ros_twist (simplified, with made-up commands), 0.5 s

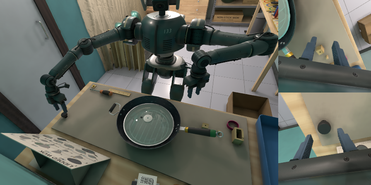R 629 -461 78, 18 1 -98, 1 100 1, 59. L 358 271 180, -1 1 -100, -72 70 1, 38. Base. Camera 951 280 748, -63 -35 -69, -39 91 -10

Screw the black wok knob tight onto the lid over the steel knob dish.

right_twist: {linear: {x: 0.002, y: -0.002, z: -0.019}, angular: {x: -0.01, y: 0.00, z: 0.01}}
right_gripper: {position: 0.056}
left_twist: {linear: {x: 0.000, y: 0.000, z: 0.000}, angular: {x: 0.00, y: 0.00, z: 0.00}}
left_gripper: {position: 0.038}
cmd_vel: {linear: {x: 0.000, y: 0.000}, angular: {z: 0.000}}
